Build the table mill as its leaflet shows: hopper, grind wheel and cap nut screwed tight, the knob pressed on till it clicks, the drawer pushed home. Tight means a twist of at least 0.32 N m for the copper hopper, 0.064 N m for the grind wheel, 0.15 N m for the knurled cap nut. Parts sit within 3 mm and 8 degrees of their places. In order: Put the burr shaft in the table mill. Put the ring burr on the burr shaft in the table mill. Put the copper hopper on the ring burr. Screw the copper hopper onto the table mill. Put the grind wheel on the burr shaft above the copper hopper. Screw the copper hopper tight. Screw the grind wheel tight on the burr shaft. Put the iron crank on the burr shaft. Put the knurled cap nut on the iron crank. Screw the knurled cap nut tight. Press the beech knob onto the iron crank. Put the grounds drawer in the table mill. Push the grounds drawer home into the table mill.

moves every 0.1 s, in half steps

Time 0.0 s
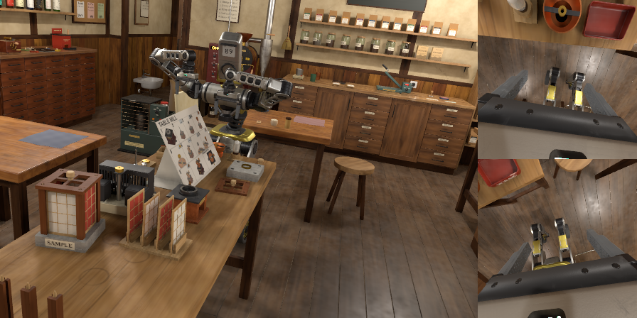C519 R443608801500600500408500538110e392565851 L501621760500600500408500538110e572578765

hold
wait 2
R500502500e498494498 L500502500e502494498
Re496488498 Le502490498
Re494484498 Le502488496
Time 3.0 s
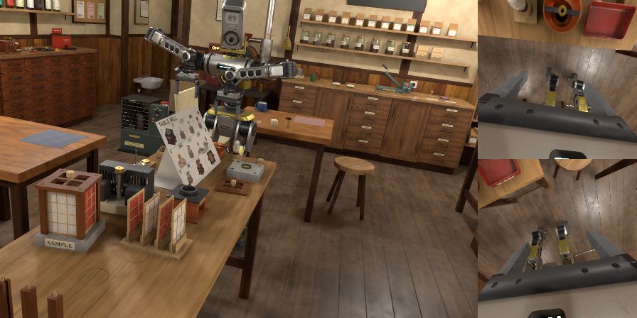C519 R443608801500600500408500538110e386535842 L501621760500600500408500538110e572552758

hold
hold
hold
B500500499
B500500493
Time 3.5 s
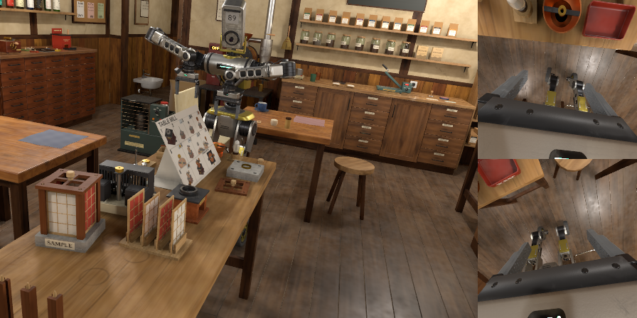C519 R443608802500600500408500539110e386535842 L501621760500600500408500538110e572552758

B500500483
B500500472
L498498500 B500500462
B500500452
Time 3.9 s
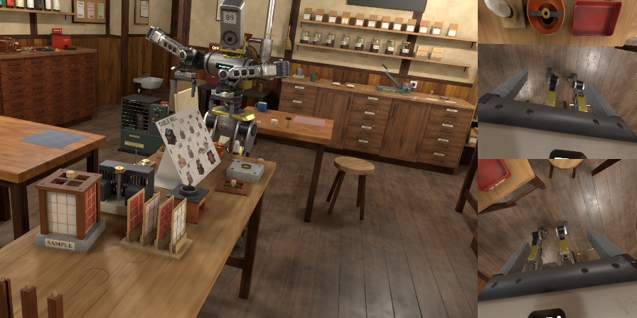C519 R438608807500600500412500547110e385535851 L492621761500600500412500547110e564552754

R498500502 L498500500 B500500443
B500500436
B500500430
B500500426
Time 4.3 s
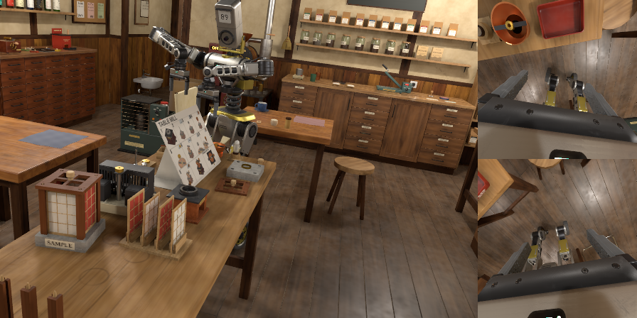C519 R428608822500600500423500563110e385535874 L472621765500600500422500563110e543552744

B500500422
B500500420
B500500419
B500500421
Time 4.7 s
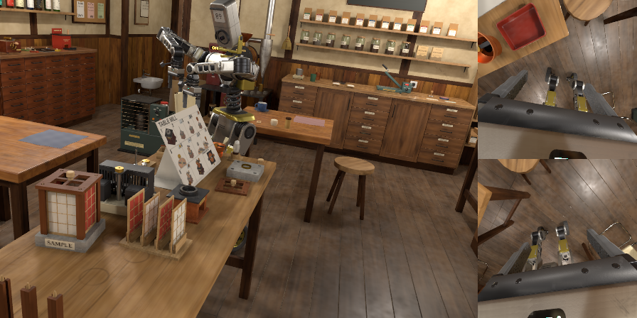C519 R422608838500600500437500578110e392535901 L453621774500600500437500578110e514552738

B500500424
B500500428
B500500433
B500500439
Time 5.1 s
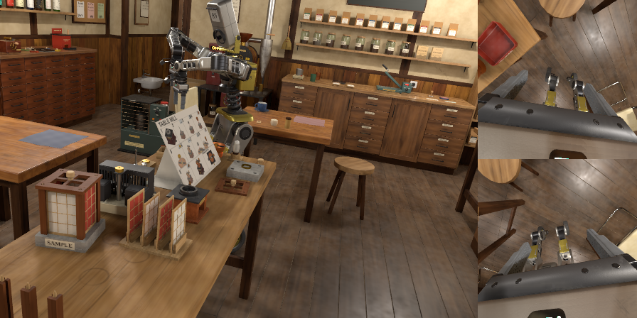C519 R418608859500600500458500591110e403535925 L434621789500600500458500591110e487552739

B500500447
B500500456
B500500467
R500500498 B500500477
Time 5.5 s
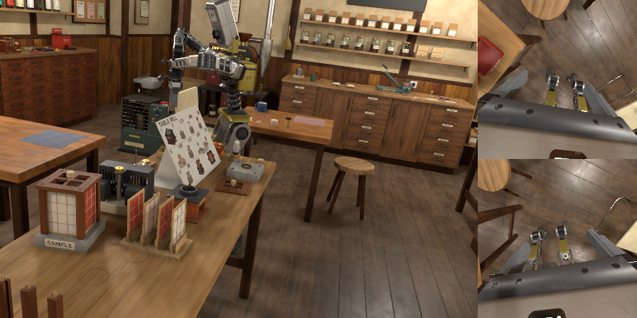C519 R419608869500600500469500595110e412535938 L425621798500600500469500595110e471552742

B500500488
R500500498 L502500498 B503500497
B512500505
B524500511
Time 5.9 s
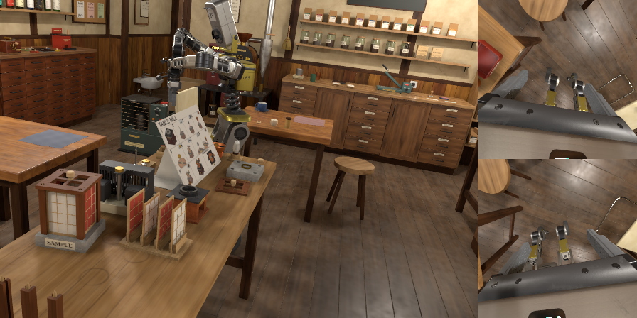C519 R416608868500600500470500595110e412535939 L423621797500600500469500595110e467552742

B537501516
B548501520
B556501524
R498500498 B561501526
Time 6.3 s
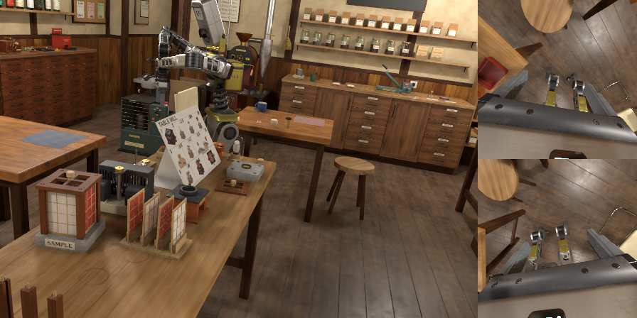C519 R396608856500600500464500593110e389535927 L407621785500600500463500593110e456552734

B564502527
B565502528
B562502527
B557501525
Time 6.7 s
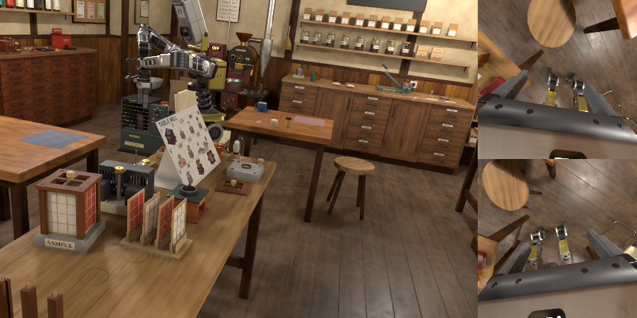C519 R370608837500600500456500590110e359535908 L387621768500600500456500590110e441552721

B550501521
B540500517
B528500513
L502498502 B516500507
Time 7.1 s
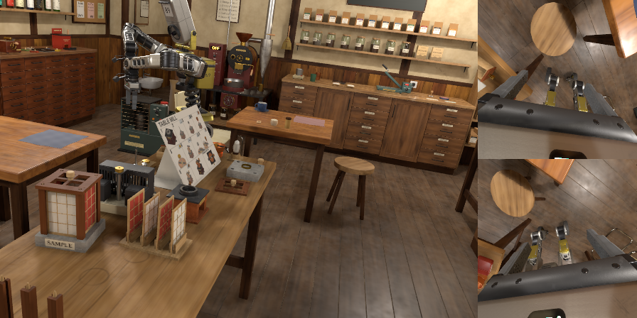C519 R357608826500600500452500588110e339535894 L377621758500600500452500588110e432552713

hold
hold
R502500502
hold
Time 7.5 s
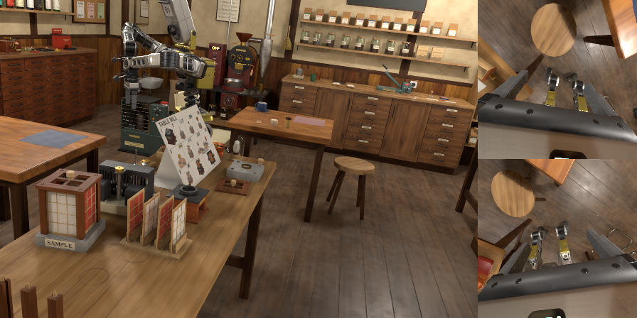C519 R357608826500600500452500588110e338535893 L377621758500600500452500588110e431552712

hold
hold
hold
Le500490502
Le497472508
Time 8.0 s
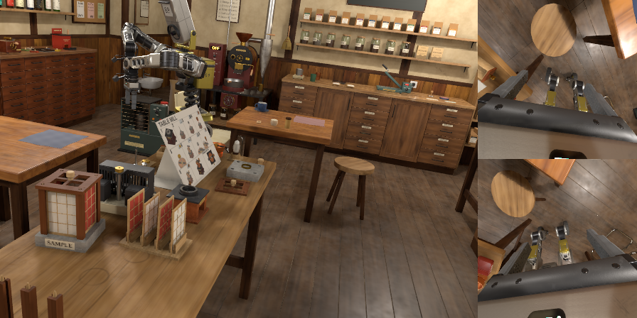C519 R357608826500600500452500588110e338535893 L377621758500600500452500588110e431551712

Le497458512
Le495452516
Le495452518
Le495456518
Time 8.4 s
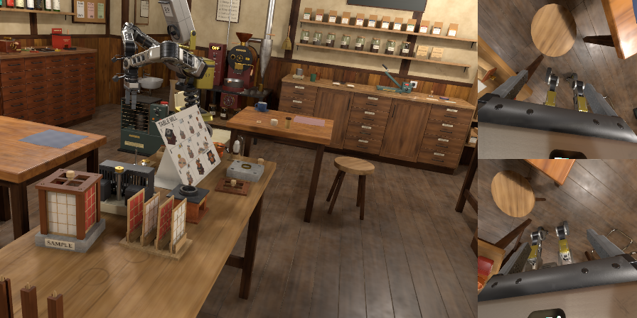C519 R357608826500600500452500588110e338535893 L377621758500600500452500588110e430542715

hold
hold
hold
L510508477500490500460
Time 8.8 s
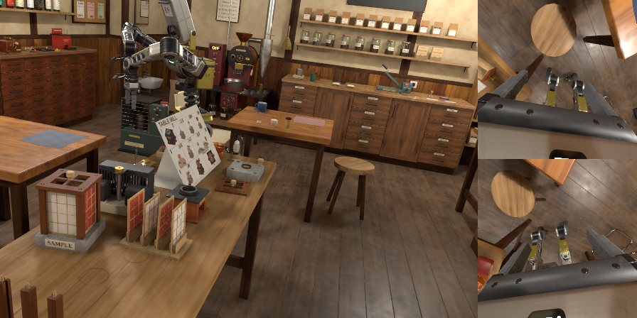C519 R357608826500600500452500588110e338535893 L377621758500600500452500588110e430539717

L521516452500476500460
L535526425500462500460e566540463
L544532407500452500500e589562456
L549538394500446500500e594560466
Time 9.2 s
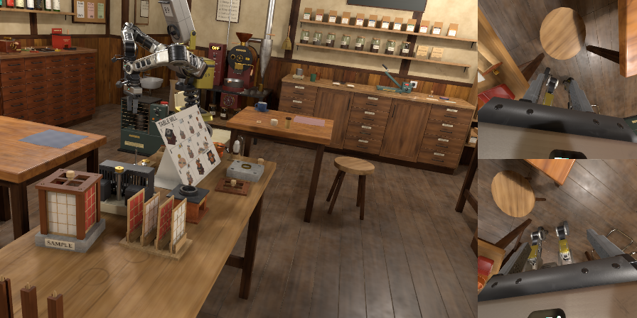C519 R357608826500600500452500588110e338535893 L382625746500600500435500576049e443547710

L551538390500444500500e593558478
L553538390500444500500e587552488
L553538390500444500500e582542494
L553538390498444498500e568542499
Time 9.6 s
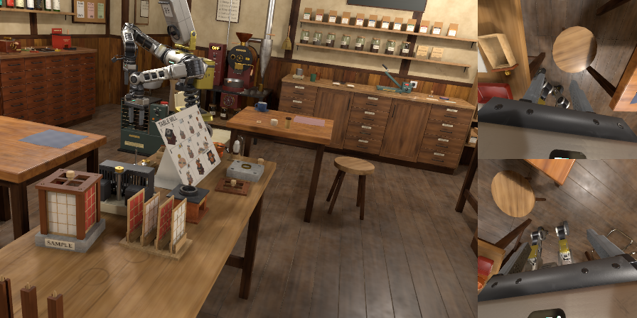C519 R357608826500600500452500588110e338535893 L393633722500600501410499543049e462558706

L551538390498444498500e558530504
L551540390500444500500
L551536390500444500500
L553536390498444500500
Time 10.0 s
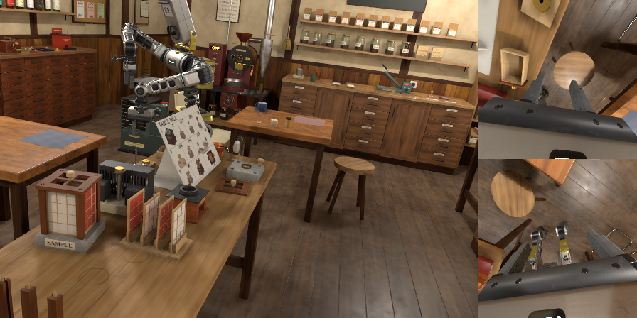C519 R357608826500600500452500588110e338535893 L404641699500600501400500502049e472563707

L551538390498446500500
L547536397498448500500
L542532407498454500500
L531524430500464500500
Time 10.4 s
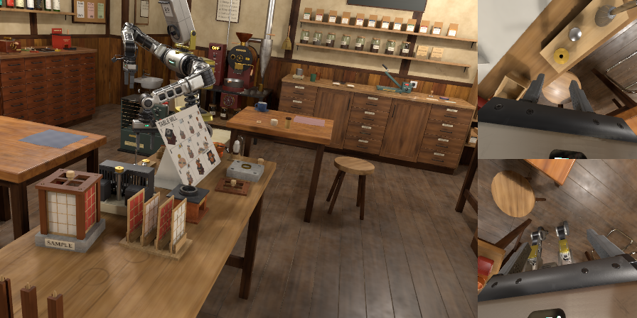C519 R357608826500600500452500588110e338535893 L416650674500600500409500460049e472566707

L521516452500476500500
L508506477498488500500
hold
hold
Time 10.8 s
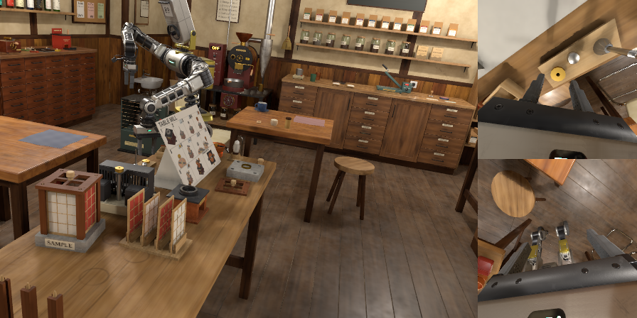C519 R357608826500600500452500588110e338535893 L418652667500600500414500449049e471567707

L500500500
Le496492496
hold
Le488486499
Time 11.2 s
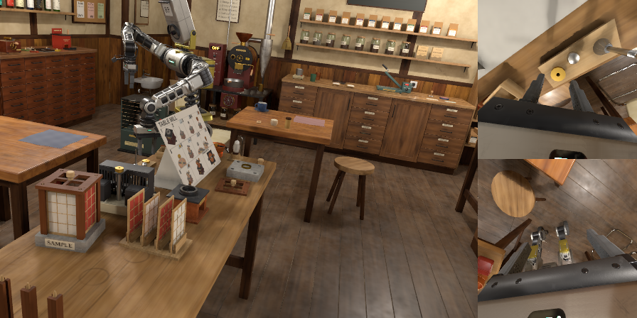C519 R357608826500600500452500588110e338534893 L418652667500600500414500449049e470566707

Re502500500 L500502500e486482499
Le482476497
Le486478499
hold
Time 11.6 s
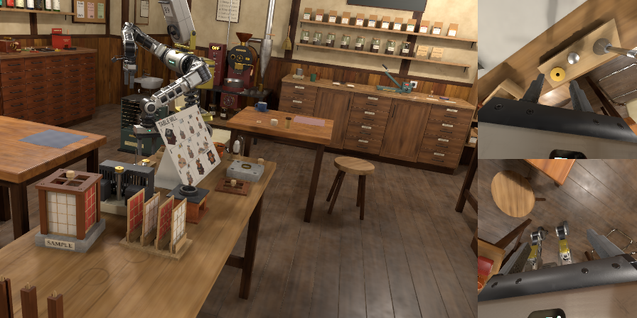C519 R357608826500600500452500588110e338534893 L418652667500600500414500449049e468562706

Le492492499
hold
hold
hold
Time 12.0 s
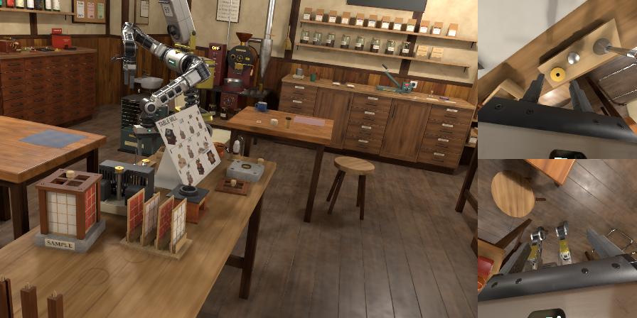C519 R357608826500600500452500588110e338534893 L418652667500600500414500449049e467561706

L500504500
L500520500
L498538498e486520497
L498542498e486526497
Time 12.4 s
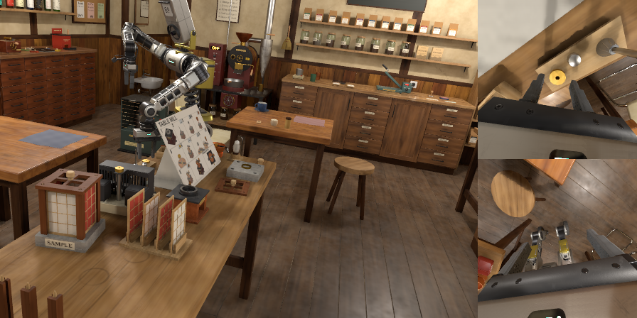C519 R357608826500600500452500588110e338534893 L418656667500600500414500449049e465563706

L500534498e492522499
L500518500e496512498
Le500502500
hold
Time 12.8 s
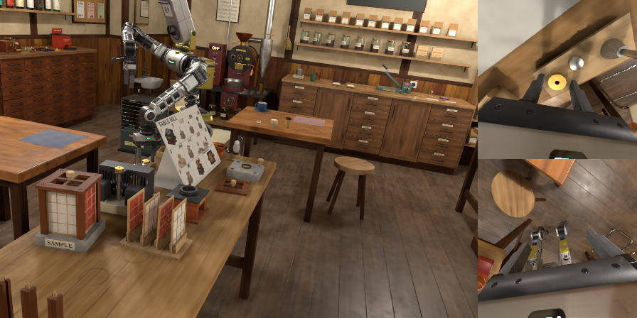C519 R357608826500600500452500588110e338534893 L418661667500600500414500449049e464566706

L500500500500500500460
L500500500500500498460
L500500500500500498460
L500500500500500500490
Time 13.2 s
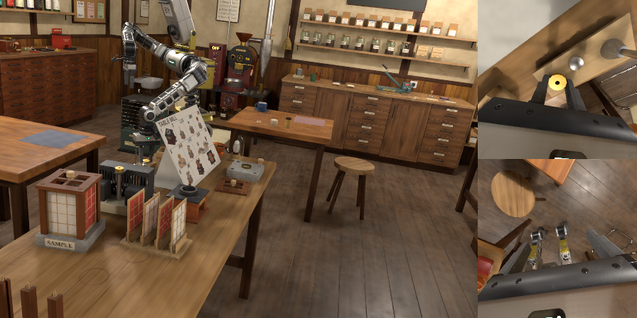C519 R357608826500600500452500588110e338534893 L418661667501600500414501449032e463566706

L502500500500500500490
L500500500500500500490
hold
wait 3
L500476500e522498500
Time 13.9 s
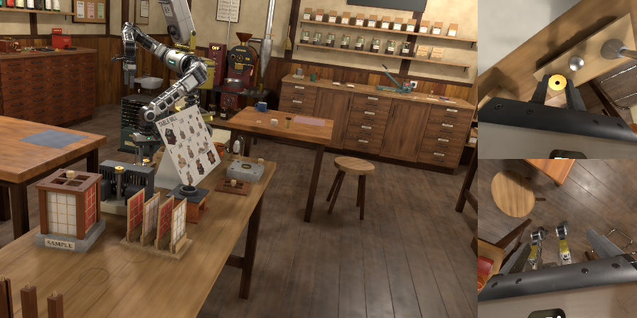C519 R357608826500600500452500588110e338534893 L418661667501600500414501449032e463566706

L500448502500502500500e536496504
L500418506500510500500e548494505
L495400514500520500500e553494508
L486396537500530500500
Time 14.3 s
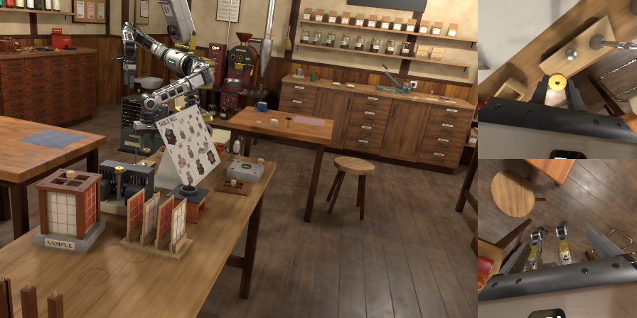C519 R357608826500600500452500588110e338534893 L418645669500600499410500456032e473565707

L478404562502538500500
L472422586502544500500
L467440600502546498500
L463454609500544498500
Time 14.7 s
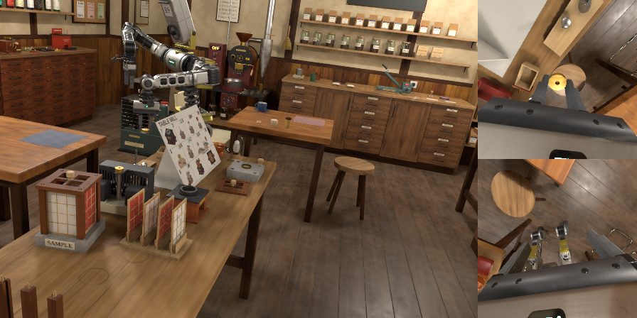C519 R357608826500600500452500588110e338534893 L412628685500600499401500485032e480563709

L460460613502544500500
L460466615502544500500
L462468615502544500500
L462468615502544500500e457472493
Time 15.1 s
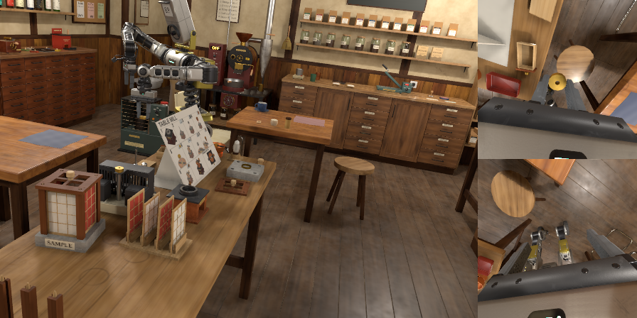C519 R357608826500600500452500588110e338534893 L404620709500600499401500517032e476561708

L460466617502546500500e443464492
L460464615502546500500
L462468613502544500500
L465470607502540500500
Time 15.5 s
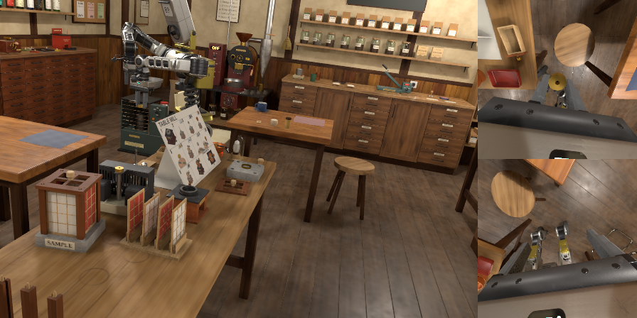C519 R357608826500600500452500588110e338534893 L396613733500600499412500548032e463554707

L468472596502536500500
L477480574502528500500
L485488547502518500500
L492494523
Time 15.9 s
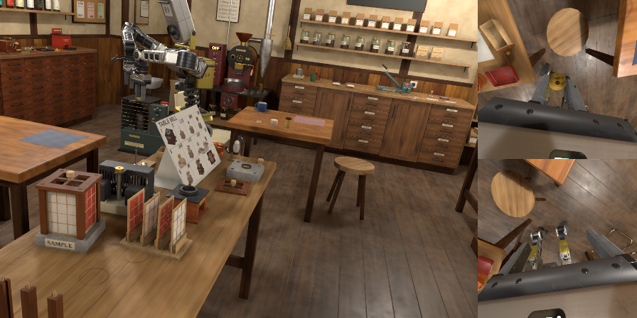C519 R357608826500600500452500588110e338534893 L391608748500600499424500565032e450549708

L497498508500502500500
hold
hold
hold
B499500503
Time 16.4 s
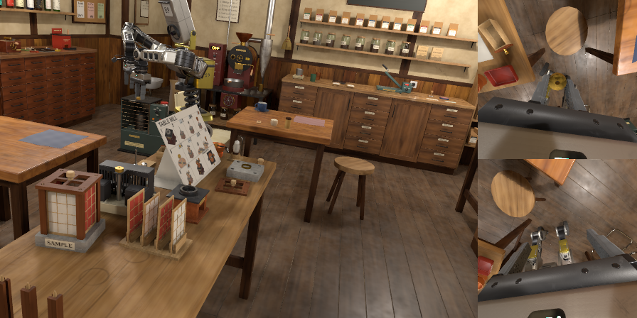C519 R357608826500600500452500588110e338534893 L390608750500600500425500566032e449549708

B499500509
B500500516
B501500522
L500500498 B500500528
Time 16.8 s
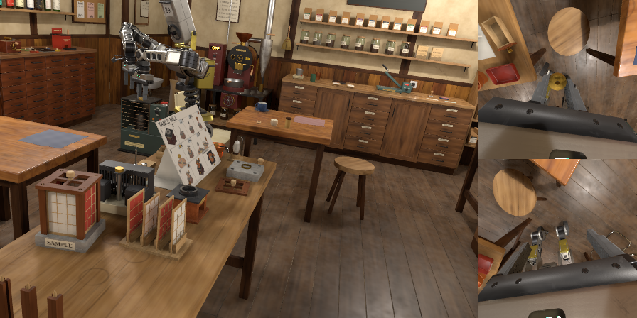C519 R357608823500600500449500586110e336534889 L393608748500600500423500564032e454549708

B500500534
L502498500 B500500541
R500500498 B500500546
B500500551
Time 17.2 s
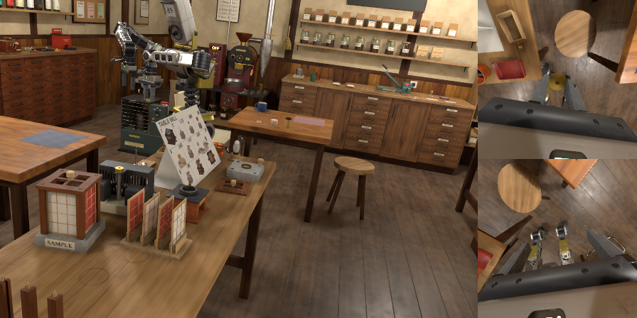C519 R359608813500600500439500579110e330534876 L405608743500600500415500553032e469549711

L502500500 B500500557
R502500500 B500500562
B500500566
B500500570
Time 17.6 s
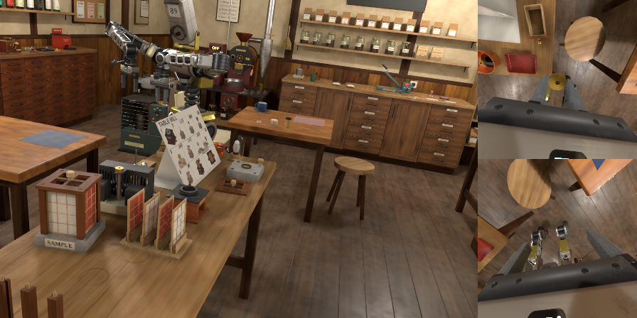C519 R365608798500600500425500567110e325534855 L422608738500600500407500537032e491549718

B500500573
B500500577
B500500580
B500500582
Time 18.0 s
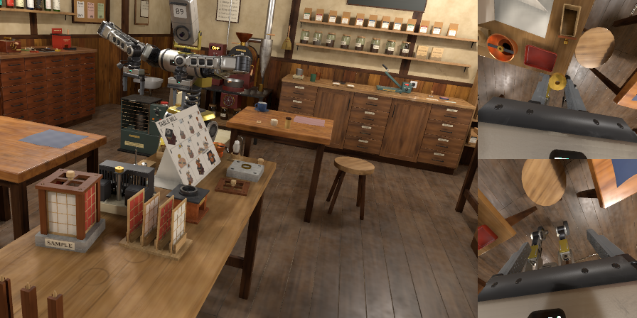C519 R375608781500600500412500548110e323534828 L445608736500600500401500515032e517549732

B500500583
B500500585
B500500586
B500500586
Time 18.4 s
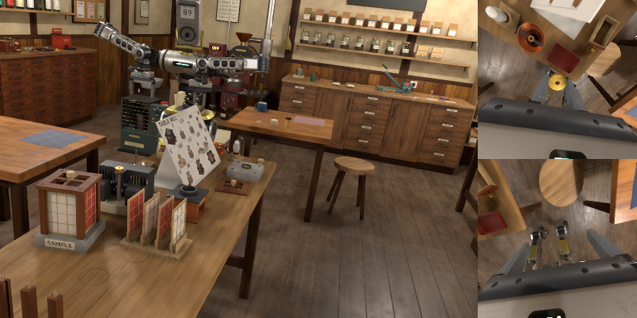C519 R391608766500600500403500524110e329534798 L469608740500600500401500490032e540549754

B500500586
B500500586
B500500585
B500500583
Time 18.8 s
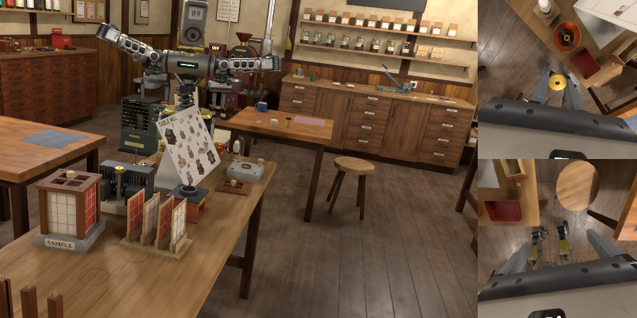C519 R407608757500600500400500502110e342534771 L490608748500600500405500468032e557549782

B500500580
B500500578
B500500575
B500500572
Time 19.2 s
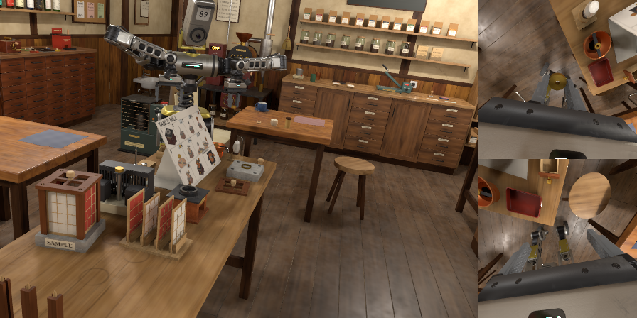C519 R427608751500600500402500478110e359534749 L509608762500600500416500446032e566549810

B500500568
B500500563
B500500559
B500500554
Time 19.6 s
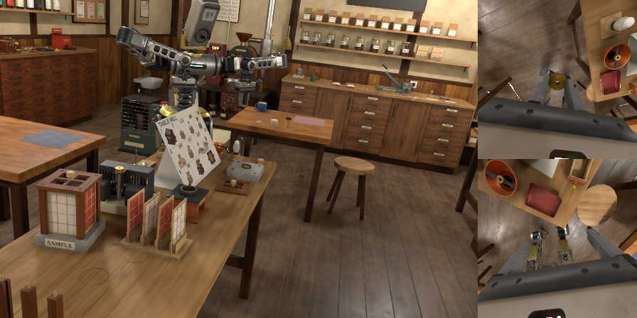C519 R446608750500600500410500457110e377534735 L524608779500600500429500429032e569549835

B500500549
B500500543
B500500537
B500500531
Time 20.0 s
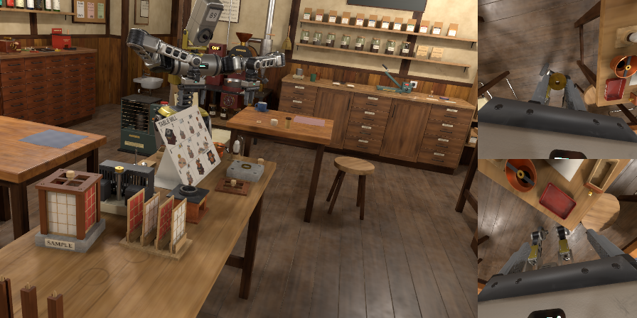C519 R456608751500600500415500447110e391534727 L530608789500600500438500421032e568549852

B500500525
B500500518
R498500498 L500500498 B500500512
hold
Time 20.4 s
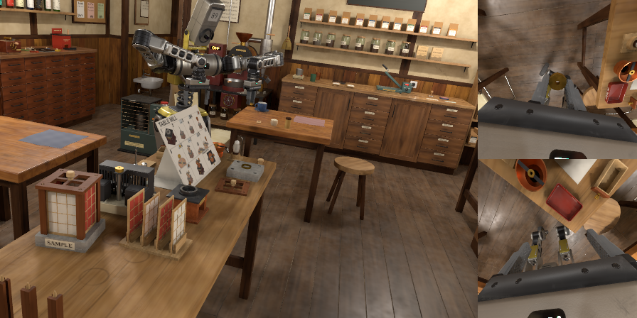C519 R462608752500600500419500441110e397534725 L533608795500600500444500417032e566549859

hold
hold
hold
R481500481498506500460
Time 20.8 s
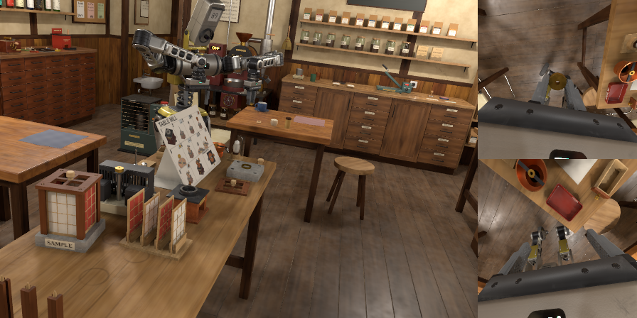C519 R461608752500600500419500441110e397534725 L533608795500600500444500417032e566549859

R457500461496514500460
R432500437494522502460
R416502418494526502466e395534517
R413506402492528503500e391540525
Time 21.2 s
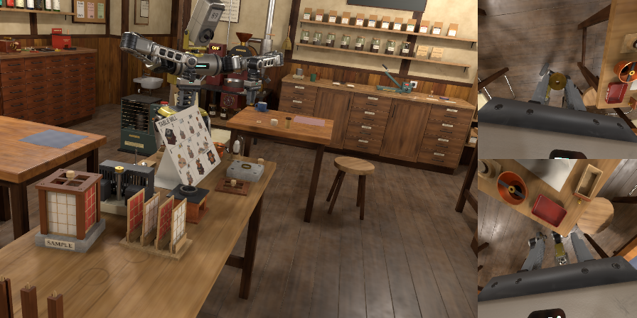C519 R449608739499600497412498453040e380540726 L533608795500600500444500417032e566549859

R417512393492530503500e406552526
R426516387490532503500e425562521
R434520382490532501500
R444526378490532501500
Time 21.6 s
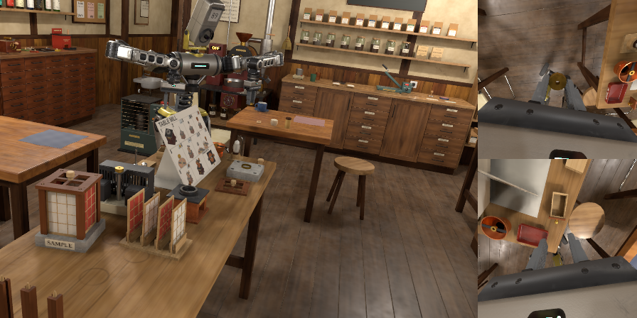C519 R434611719497600492404495472040e363551732 L533608795500600500444500417032e566549859

R451532375490532501500
R459534372490530501500
R465534370488530501500
R467536370488530499500
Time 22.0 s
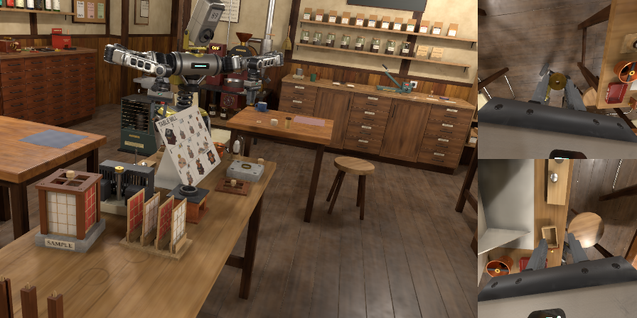C519 R424617693495599487400494494040e363555731 L533608795500600500444500417032e566549859

R469536370488532499500
R469536370488532497500
R471534370488530497500
R472534378488528497500
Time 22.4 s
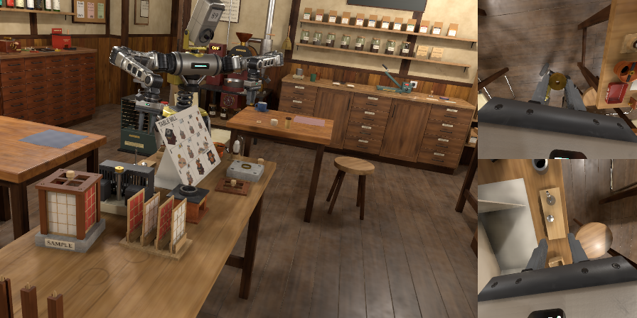C519 R416626662492598481402496521040e373556725 L533608795501600500444500417032e566549859

R474530387488526497500
R480522413490520497500
R490514443494512498500
R496508470496506498500
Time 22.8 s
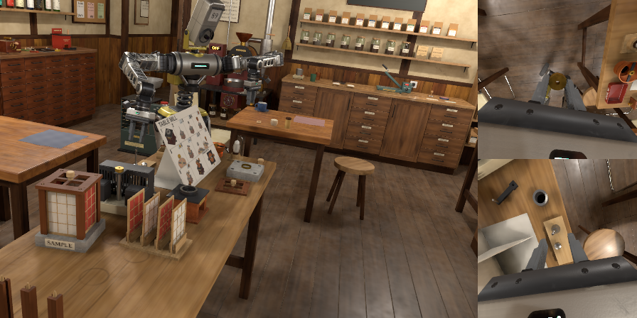C519 R411631644490597477406499535040e385561720 L533608795501600500444500417032e566549859

hold
R502500498
hold
R502502500
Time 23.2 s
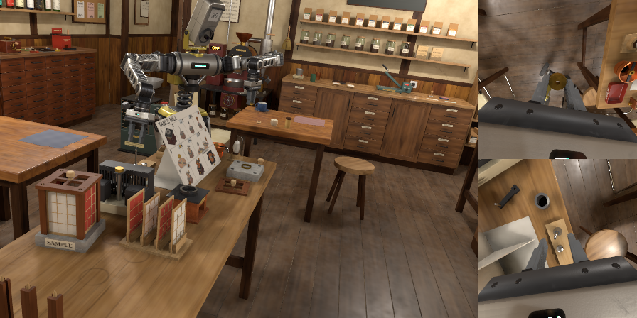C519 R411632643491597476407500536040e386562720 L533608795500600500444500417032e566549859

R506518496
R510538493
R508554495
R504558500
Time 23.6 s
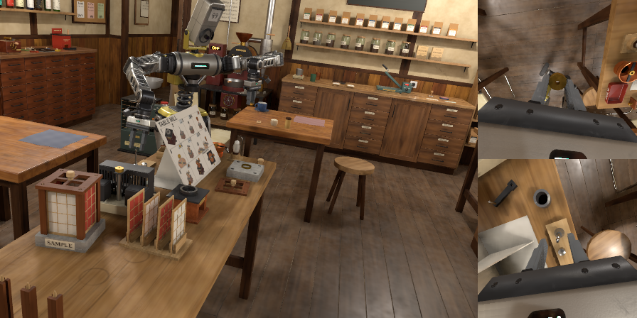C519 R413640642491597476407500536040e390566719 L533608795500600500444500417032e566549859

R500548500
R502532500
R500516500
R500506500
